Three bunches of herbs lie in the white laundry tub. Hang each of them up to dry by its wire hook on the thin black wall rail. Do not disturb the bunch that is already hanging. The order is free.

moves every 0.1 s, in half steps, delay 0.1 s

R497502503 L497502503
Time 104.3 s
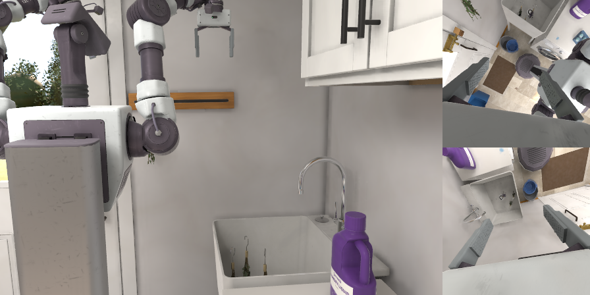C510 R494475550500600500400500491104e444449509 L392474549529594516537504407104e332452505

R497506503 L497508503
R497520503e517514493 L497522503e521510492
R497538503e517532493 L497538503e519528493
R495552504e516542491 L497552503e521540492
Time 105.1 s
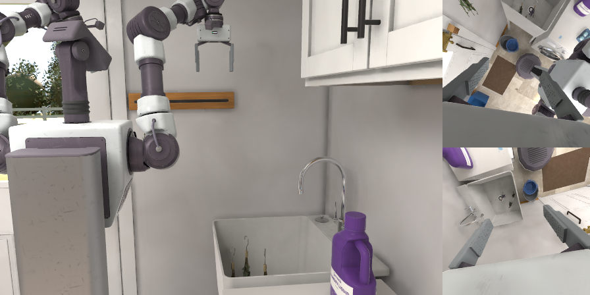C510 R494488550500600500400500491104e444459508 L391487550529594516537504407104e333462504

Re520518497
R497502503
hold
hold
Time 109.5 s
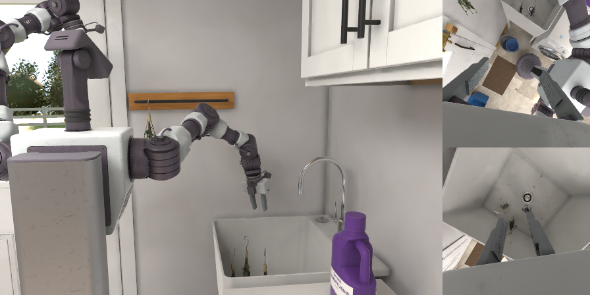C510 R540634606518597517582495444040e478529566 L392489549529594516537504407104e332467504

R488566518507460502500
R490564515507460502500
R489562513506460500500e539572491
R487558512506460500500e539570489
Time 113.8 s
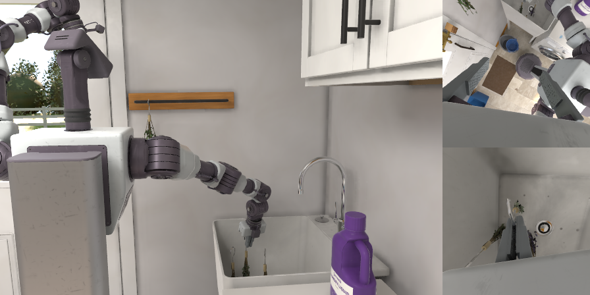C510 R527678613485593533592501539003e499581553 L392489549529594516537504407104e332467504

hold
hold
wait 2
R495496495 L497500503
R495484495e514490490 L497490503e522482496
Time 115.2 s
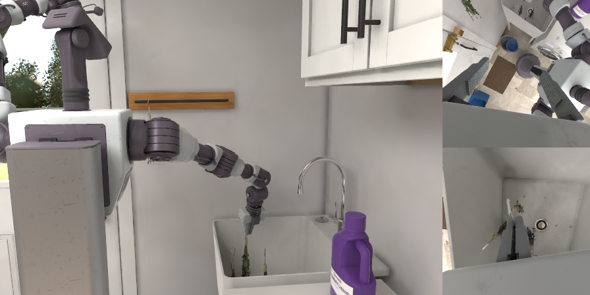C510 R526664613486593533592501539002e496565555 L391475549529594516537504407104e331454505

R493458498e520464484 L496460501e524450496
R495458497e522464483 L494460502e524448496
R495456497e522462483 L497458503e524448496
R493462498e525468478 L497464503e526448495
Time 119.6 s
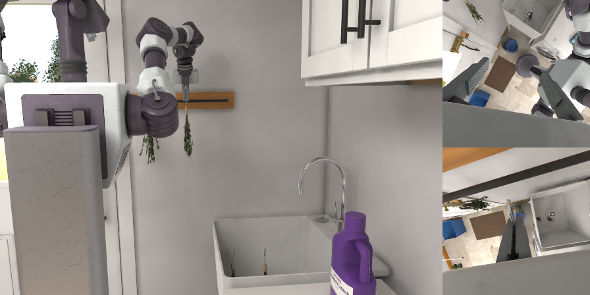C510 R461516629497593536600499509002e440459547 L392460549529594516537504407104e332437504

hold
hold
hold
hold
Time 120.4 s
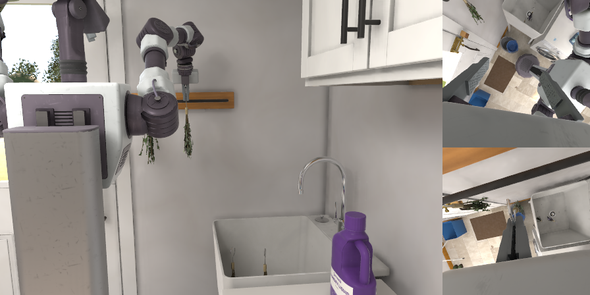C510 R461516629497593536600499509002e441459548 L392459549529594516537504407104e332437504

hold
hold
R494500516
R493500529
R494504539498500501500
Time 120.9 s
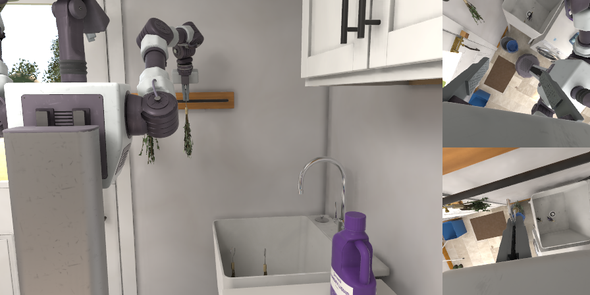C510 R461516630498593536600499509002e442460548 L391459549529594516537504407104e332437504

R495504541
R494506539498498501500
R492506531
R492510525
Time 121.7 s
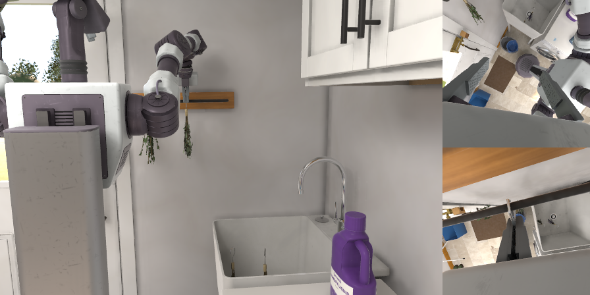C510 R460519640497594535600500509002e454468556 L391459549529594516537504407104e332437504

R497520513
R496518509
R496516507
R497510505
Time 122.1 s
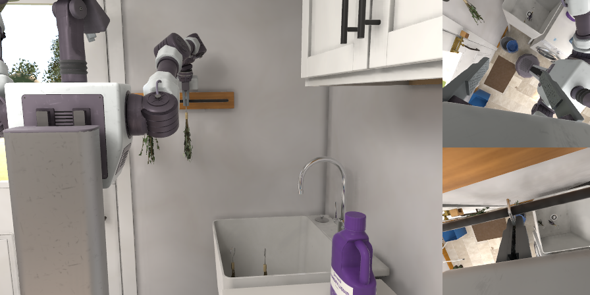C510 R460523642497594535600500509002e453470557 L392460550529594516537504407104e332437504

hold
R497502505
hold
hold
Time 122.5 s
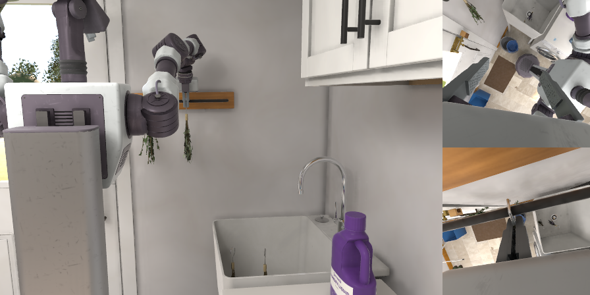C510 R460524642497593535600500509002e452470557 L391459549529594516537504407104e332437504

hold
R495502505500500500514
hold
hold
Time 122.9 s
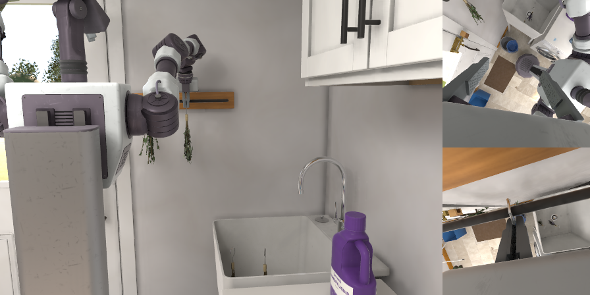C510 R460524642497593535600500509008e452470557 L392460549529594516537504407104e332437504

hold
hold
hold
R498504494
R501504473
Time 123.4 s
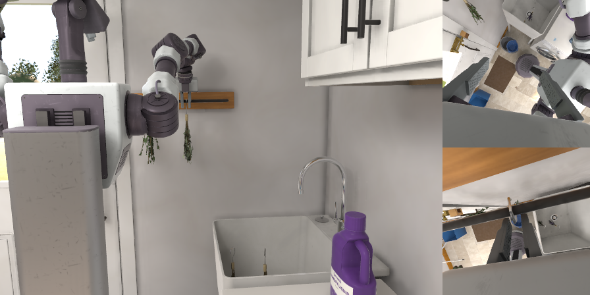C510 R459524642497593536600500509020e452470557 L391459549529594516537504407104e332437504

R501500458500498500520
R501502458500492500500
R507516465498482499500
R521538471496470499500e513490494
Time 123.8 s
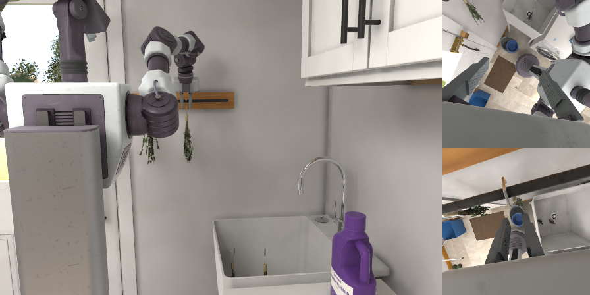C510 R460524634496593536599500512027e442465552 L391460549529594516537504407104e332437504

R534556472496464499500e525496501
R541564470496462499500e532500504
R540566466495460497500e536506509
R537564463495460497500e544504509
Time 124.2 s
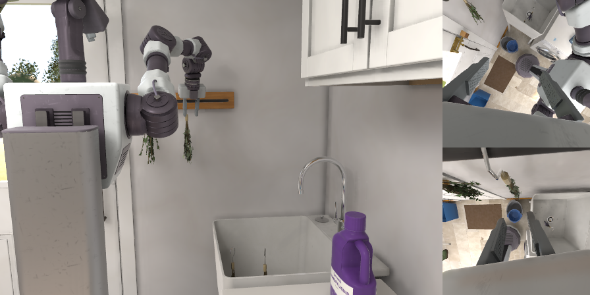C510 R466534627488594532594500534040e443465553 L392460549529594516537504407104e332438504

R535562461495460497500e546506510
R533560462495460497500e549512513
R532556466497460497500e555512512
R533556470497460497500e555516512
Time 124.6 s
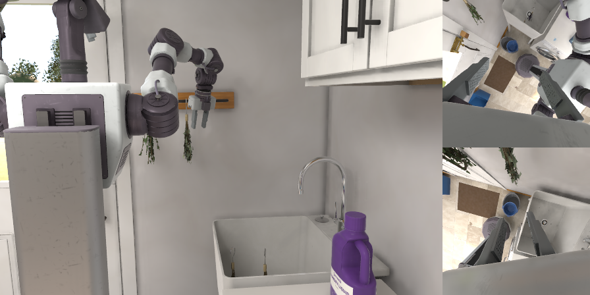C510 R475546619482595525581500559040e449467555 L391459549529594516537504407104e332437504

R534554472497460497500
R532550472497460497500e554520514
R528546474497460497500e555518510
R526544474497460497500
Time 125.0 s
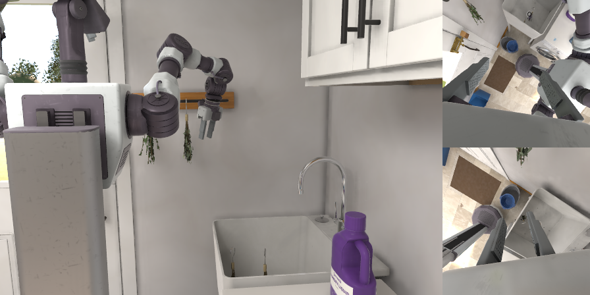C510 R482556613478596518561500579040e456471557 L392460550529594516537504407104e332437504

R525540477498460499500e550526509
R521536480499460498500e554520506
R522538481499460498500e549522505
R522536483499460498500e546526508
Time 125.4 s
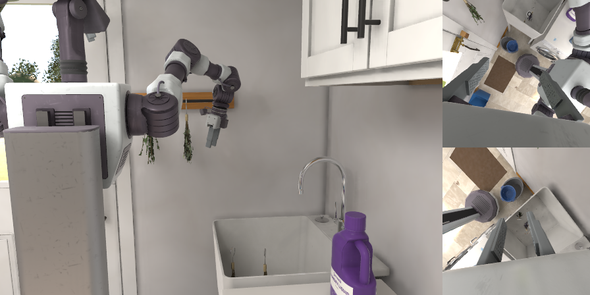C510 R487564607475596510536500593040e463475559 L391459549529594516537504407104e332437504

R520534484499460498500e547522504
R519532486499462498500e546520502
R515534487499462498500
R518532489499460498500
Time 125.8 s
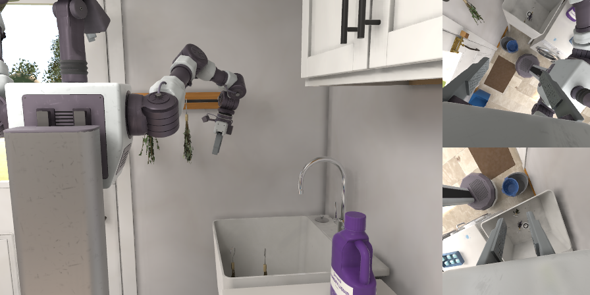C510 R492571603474597502509500600040e469479561 L392460549529594516537504407104e332437504

R516532491499460498500
R516532491500460500500e546528502
R517534493500460500500e546528500
R517536493500460500500
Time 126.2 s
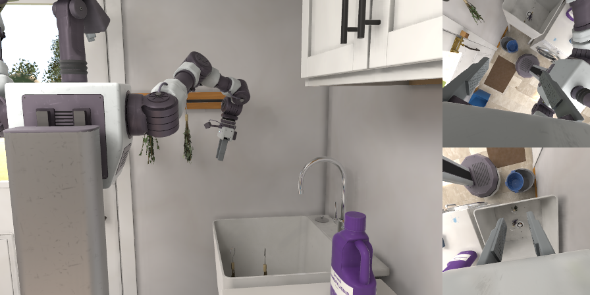C510 R496577601475597495481500598040e473485563 L391459549529594516537504407104e332437504

R517538493500460500500
R515540496500462500500e540540503
R515542496498462501500e541536499
R515548496498460501500
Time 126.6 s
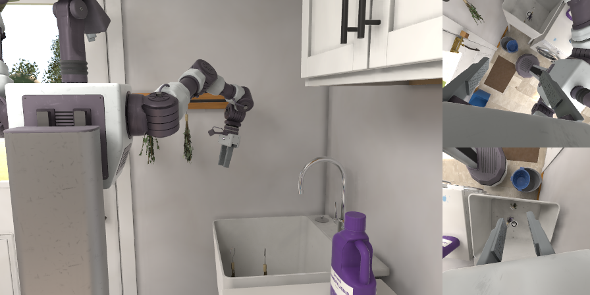C510 R500584599477597489454500589040e477492564 L392459549529594516537504407104e332438504

R518554497500460500500
R518562499500460500500
R516570498500462500500
R512578499500466500500
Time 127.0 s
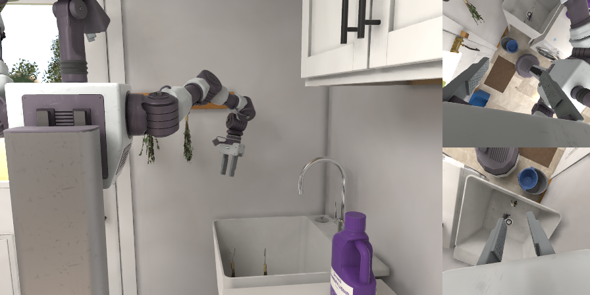C510 R504595598481597482431500572040e481502566 L392459549529594516537504407104e332437504

R508572500500472500500
R504560501502478499500
R501540502502486499500
R498520501
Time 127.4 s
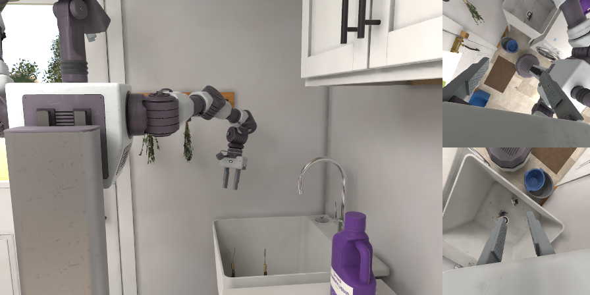C510 R507609598485596478418500557040e484515567 L392460550529594516537504407104e332437504

hold
R496502501
hold
hold
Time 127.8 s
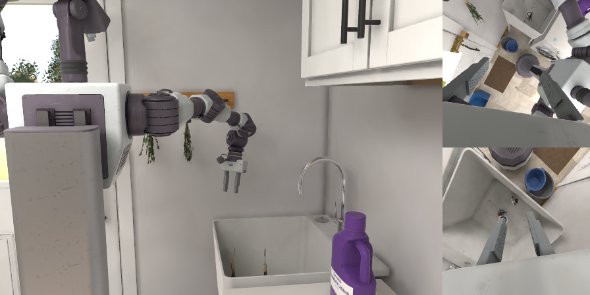C510 R507611598486597479416500554040e484517567 L391459549529594516537504407104e332437504

hold
R496502499
hold
hold
R498502499
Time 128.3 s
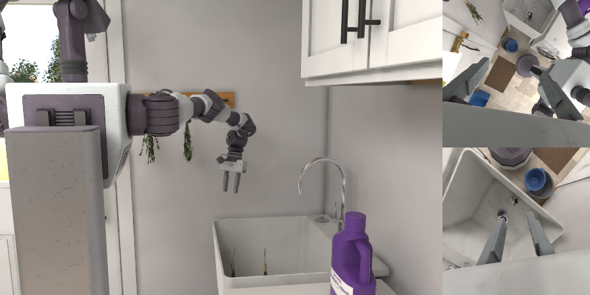C510 R507611598486597479416499554040e483517567 L392460549529594516537504407104e332437504

hold
hold
hold
R496508501 L497508503
R496518501e519518493 L497518503e522510498
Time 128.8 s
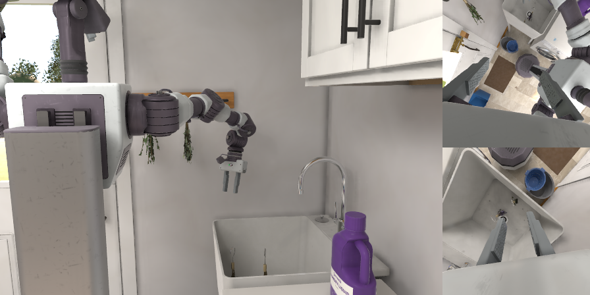C510 R507611597486597479416500554040e483517567 L392459549529594516537504407104e332437504

R496528501e519530493 L495530504e522524498
R496540501e519542493 L495542505e520536499
R497548503e519550493 L495548505e524536496
R496558501e521560492 L497558503e527536493
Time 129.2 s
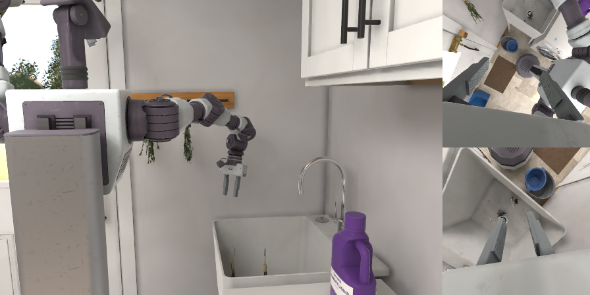C510 R507616597486597479416500554040e483521567 L391465549529594516537504407104e332442504

R498554501e519556493 L496554501e527536493
R498546501e519550493 L496548501e524538496
R498542501e517546493 L497544503e522538496
R496544501e519548493 L497546503e522538496
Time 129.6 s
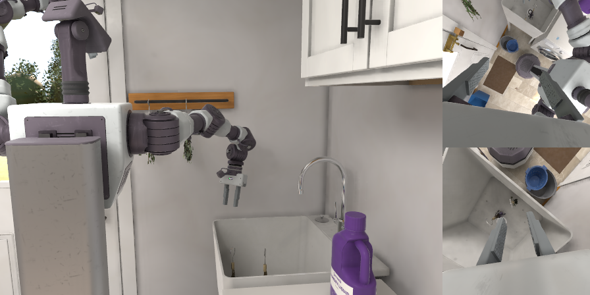C510 R507627597486597479416500554040e484532567 L392475549529594516537505407104e332451504

R496548501e519550493 L497548503e524538496
R496546501e519550493 L497548503e522540496
R496546501e517550493 L497548503e520540497
R496546501e517550493 L497548503e520540497
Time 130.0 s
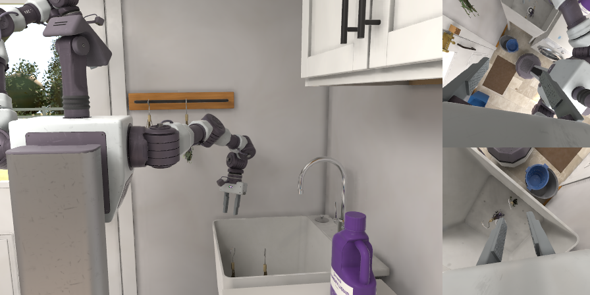C510 R507636597486597479416500554040e484541567 L392484549529594516537504407104e333460504

R498548501e517550493 L495548504e522538496
R498548501e519550493 L495548504e522538496
R496546501e519550493 L497548503e522538496
R496544501e517548493 L497546503e520538497
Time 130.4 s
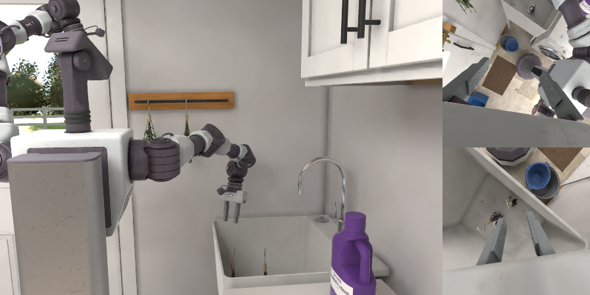C510 R507645597486597479416500554040e484550567 L391493549529594516537504407104e333469504

R498544501e515546494 L497544503e520540497
R498546501e517548493 L497546503e520540497
R496546501e517550493 L497546503e520540497
R496546501e517552493 L497548503e520540497
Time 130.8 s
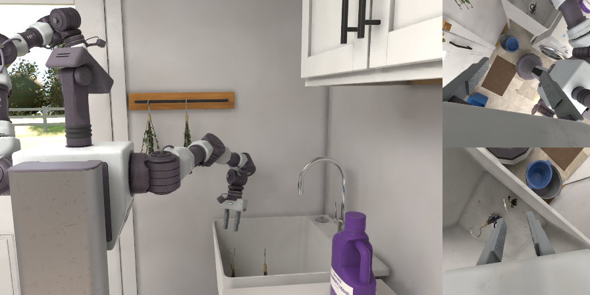C510 R507654597486597479416500554040e484559567 L392502549529594516537504407104e333478504

R498544501e515548494 L497544503e518542497
R498536501e513540494 L497536503e514542498
R496524501e515528494 L496524501e514528498
L494514502e518510497
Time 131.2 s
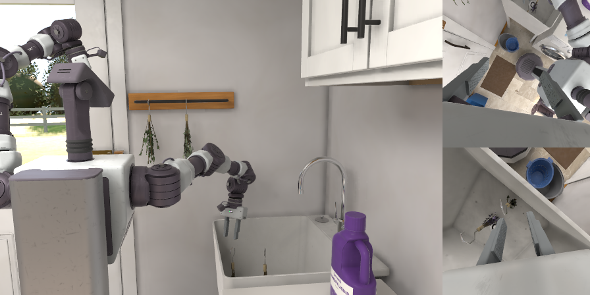C510 R507662597486597479416500554040e484567567 L392510550529594516537504407104e332488504

hold
hold
hold
hold
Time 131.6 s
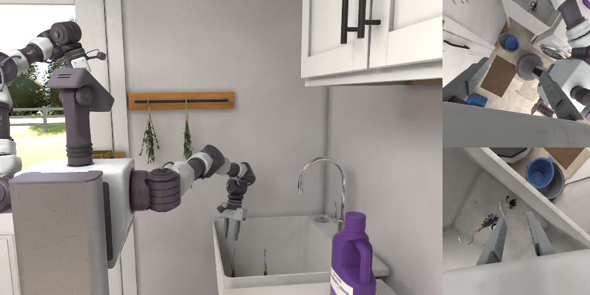C510 R507663597486597479416500554040e483568567 L391512549529594516537504407104e332490504

R508516492499502498497
R517528481499504498494
R524538475
R521542478500502500493
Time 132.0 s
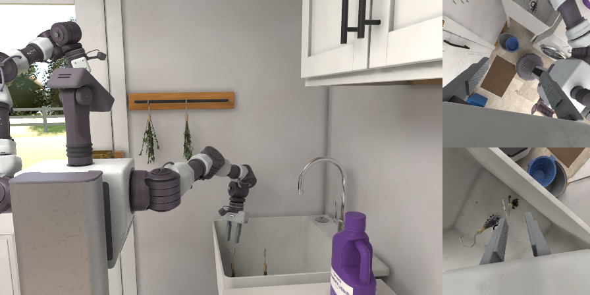C510 R509666595486597479417500556034e483570567 L391512550529594516537504407104e332490504

R514542484
R506540492500502500493
R499538498
R498532501
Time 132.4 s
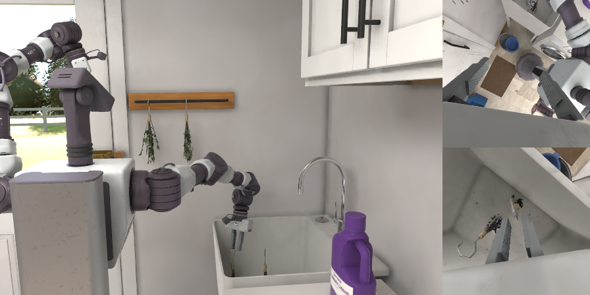C510 R512674592485597479418500557022e486575566 L392512549529594516537504407104e332490504

R498520501
hold
hold
R496502499500500500477
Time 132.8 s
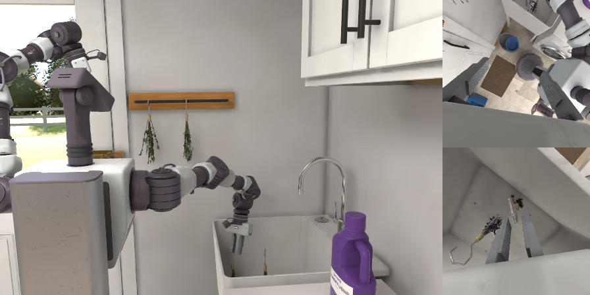C510 R512678592485597479418500557023e487579565 L391512549529594516537504407104e332490504

hold
hold
hold
hold
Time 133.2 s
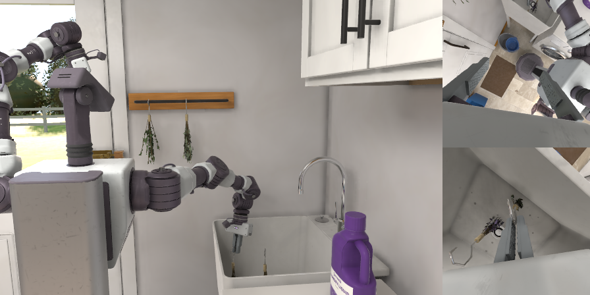C510 R512678592485597479418500557004e487579565 L391512549529594516537504407104e332490504

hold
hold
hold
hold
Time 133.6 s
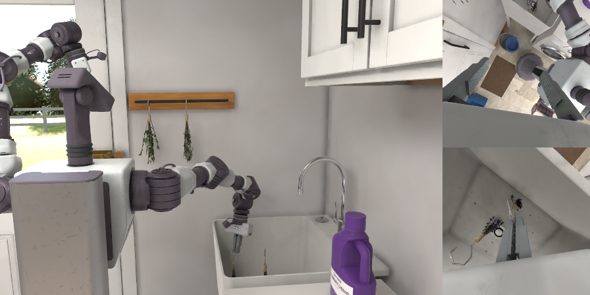C510 R512678592485597479418500557003e487579565 L391512549529594516537504407104e332490504

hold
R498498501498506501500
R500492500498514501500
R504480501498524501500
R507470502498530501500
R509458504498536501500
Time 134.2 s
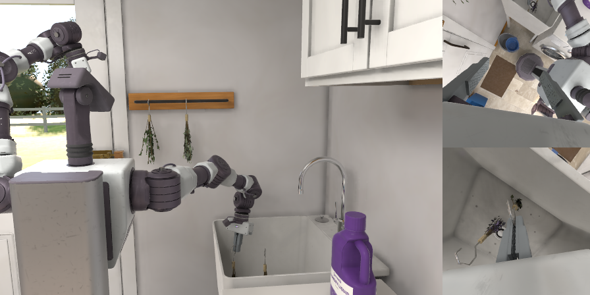C510 R513676592483596479423500564004e489577564 L391512550529594516537504407104e332490504

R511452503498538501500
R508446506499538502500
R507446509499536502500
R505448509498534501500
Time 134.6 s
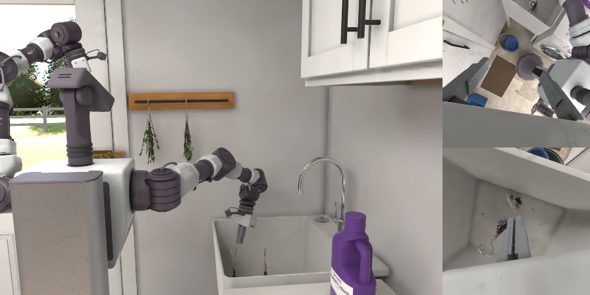C510 R515666593478596484442500582000e494569562 L391512549529594516537504407104e332490504

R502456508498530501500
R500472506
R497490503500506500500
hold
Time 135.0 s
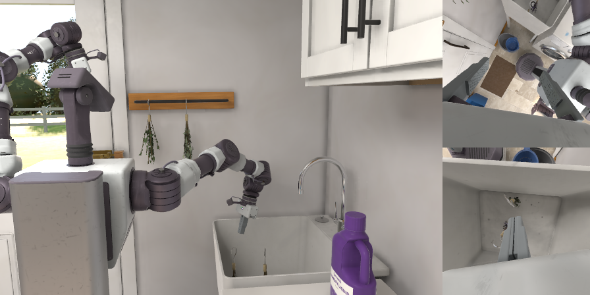C510 R517657595474596488460501591000e497562560 L391512549529594516537504407104e332490504

hold
R496502499500498500536
R495506497500494500500
R492512494500486500500
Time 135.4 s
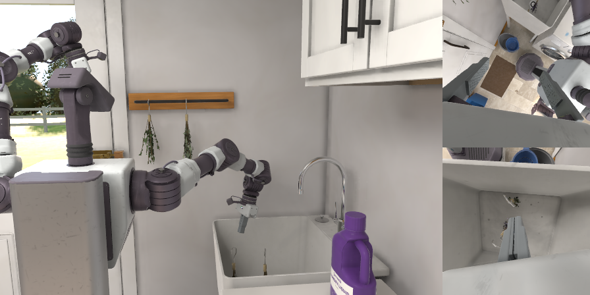C510 R517656595474596488459500591000e496561560 L391512550529594516537504407104e332490504

R487520491500476500500
R485524490500470500500
R486528487501464498500
R487528489501462498500
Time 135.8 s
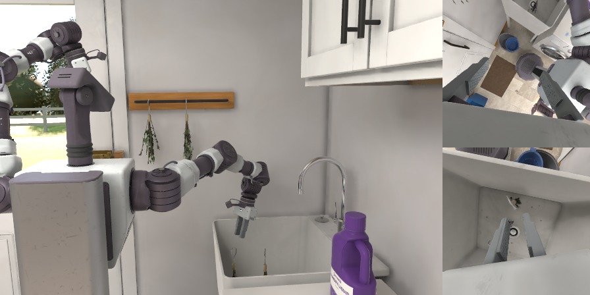C510 R515659593476596485447500585031e494564562 L391512549529594516537504407104e332490504

R487526489500466500500
R490526493500474500500
R492536494500484500500
R493546496500494500492
